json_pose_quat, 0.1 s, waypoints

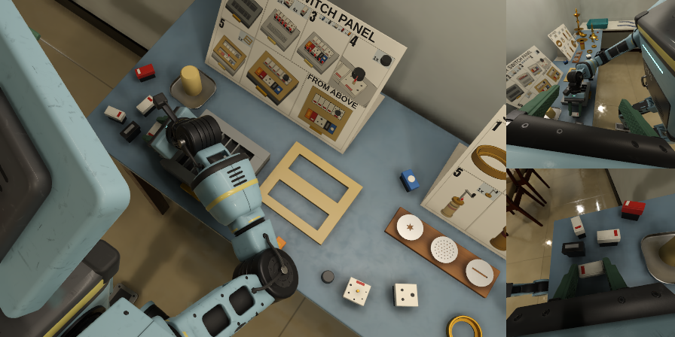R 463 82 40, -2 71 -71, 100 3 -1, 45. L 340 199 385, 12 -88 -45, -97 0 -26, 110. Base. Camera 213 -382 1082, 27 20 -94, 57 -82 -1
{"right": {"position": [0.463, 0.082, 0.040], "rotation": [0.276, -0.645, -0.662, -0.264], "gripper": 0.045}, "left": {"position": [0.340, 0.199, 0.385], "rotation": [0.281, 0.553, -0.648, 0.441], "gripper": 0.110}, "base": [0.000, 0.000, 0.000]}

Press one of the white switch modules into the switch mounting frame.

{"right": {"rotation": [0.275, -0.647, -0.658, -0.270], "gripper": 0.034}, "left": {"position": [0.339, 0.199, 0.385], "rotation": [0.281, 0.554, -0.647, 0.442]}}
